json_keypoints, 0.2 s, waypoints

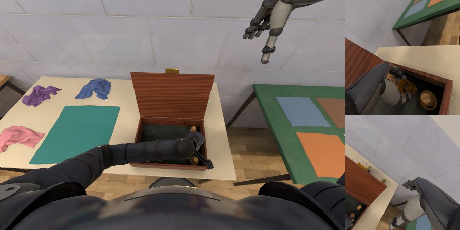R 444 -219 537, 0 0 -100, 100 0 0, 96, tips 15 -12 123, 21 106 124, 4 106 125, -13 107 122, -28 104 102. L 326 -122 77, 0 0 -100, -76 65 0, 35, tips 16 -20 124, 24 -70 125, 6 -71 125, -10 -43 55, -22 -42 51. Base. Head 0 57. Camera 120 0 705, 54 0 -84, 0 -100 0
{"right": {"points": [444.5, -219.0, 656.6, 386.4, -218.9, 536.6, 502.4, -219.0, 536.5], "thumb": [14.9, -12.0, 123.1], "index": [21.1, 105.6, 124.2], "middle": [3.9, 106.3, 125.3], "ring": [-12.5, 106.7, 121.6], "little": [-28.1, 104.4, 102.2]}, "left": {"points": [326.2, -121.9, 197.3, 305.1, -103.8, 77.4, 347.0, -139.7, 77.3], "thumb": [15.6, -20.4, 124.5], "index": [24.1, -70.1, 125.4], "middle": [5.8, -71.1, 125.1], "ring": [-10.0, -43.0, 55.5], "little": [-22.0, -42.1, 50.8]}, "base": [0.0, 0.0, 0.000], "head": [-0.001, 0.999]}

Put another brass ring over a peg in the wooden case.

{"right": {"points": [444.4, -218.7, 656.7, 386.4, -218.5, 536.7, 502.4, -218.6, 536.6]}, "left": {"points": [326.2, -121.0, 184.2, 310.8, -107.7, 64.2, 341.6, -134.1, 64.2], "thumb": [17.1, -37.7, 121.1], "index": [22.8, -61.0, 123.4], "middle": [5.8, -63.1, 122.1], "ring": [-10.1, -43.2, 55.1], "little": [-21.6, -42.1, 50.8]}}
